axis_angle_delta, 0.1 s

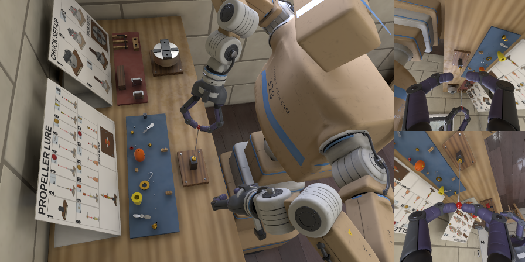R 365 59 257, 26 38 -89, -82 57 0, 7, tips 0 -13 130, 0 11 131. L 316 239 214, 12 -49 -86, 97 24 0, 22, tips 0 20 130, 0 -19 130. Base. Camera 507 486 944, -17 -52 -84, -98 20 8

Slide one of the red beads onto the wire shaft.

right position: 0.0 0.0 -3.5; rotation: 0.88 0.35 -0.34 0.1; gripper: 0.0; thumb: 0.0 0.3 -0.1; index: 0.0 -0.3 -0.2
left position: 0.0 0.0 0.0; gripper: 2.2; thumb: 0.0 0.0 0.0; index: 0.0 0.0 0.0
base: 0.0 0.0 0.0
